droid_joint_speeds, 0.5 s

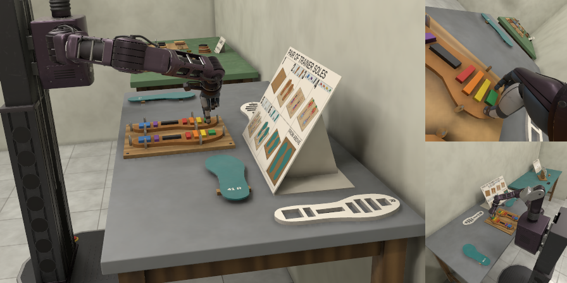R joints 91 54 -109 87 130 -57 -74, 488 -191 36, 0 1 -100, 0 100 1, 27, tips 12 12 105, 13 66 105, 6 37 62, -8 33 54, -18 33 49. Torso joints 604. Base. Camera 331 -1686 502, 11 93 -34, 99 -13 -5

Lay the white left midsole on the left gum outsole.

[0.05, 0.02, 0.02, 0.03, -0.01, -0.04, 0.05, 0.66, 0.000, 0.000, 0.000, 0.000, 0.000, 0.000, 0.000, 0.000, 0.000, 0.000, 0.000, 0.000, 0.000, 0.000, 0.000, 0.000, 0.000, 0.000, 0.000]
